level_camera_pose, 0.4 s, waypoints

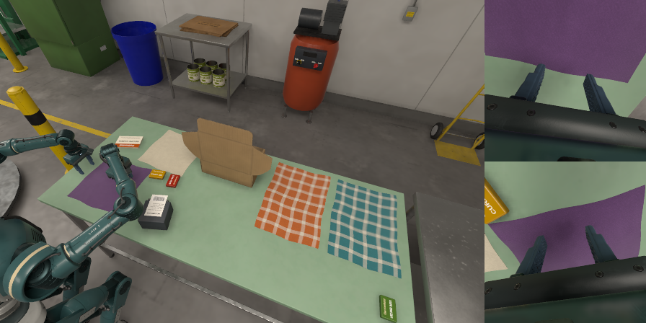R -561 961 739, 0 100 1, -36 1 -93, 60. L -794 965 825, 0 100 0, -37 0 -93, 60. Base. Camera 1857, 2 74 68, 100 -2 0
R360740435500600501464501407060 L301741456500600500463500407060 B500500500

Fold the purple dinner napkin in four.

R360755436499600501464500407060 L300756457
